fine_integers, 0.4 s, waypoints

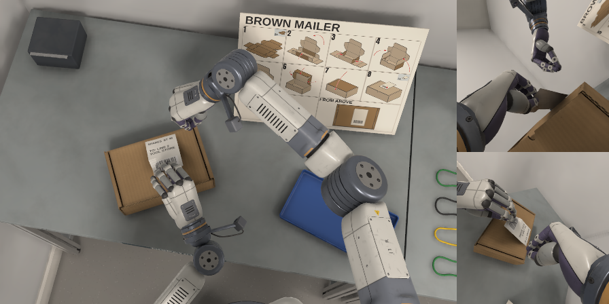R 567 175 158, 1 1 -100, -23 97 0, 0, tips 14 41 124, 21 51 126, 4 50 125, -13 51 122, -27 53 109. L 467 221 124, 74 59 -32, -38 -3 -93, 0, tips 15 -42 123, 22 -53 125, 4 -51 126, -12 -46 121, -28 -49 109. Camera 119 49 1245, 33 3 -94, 6 -100 -1
56693,17482,15769,-3589,31089,66,0,1443,4105,12369,2094,5093,12578,364,4982,12490,-1254,5114,12178,-2745,5294,10947,46714,22089,12405,-16301,10156,-4615,0,1540,-4176,12343,2172,-5284,12458,352,-5137,12578,-1218,-4606,12109,-2765,-4927,10928

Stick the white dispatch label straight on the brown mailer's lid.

56697,17482,15763,-3613,31087,68,0,1587,4461,12257,2087,4781,12470,388,4910,12472,-1253,5166,12176,-2703,5319,10940,45676,21678,10156,-17196,10810,-3886,58,1544,-5487,11839,2018,-4543,12187,436,-4704,12306,-1203,-4602,12068,-2757,-4924,10929
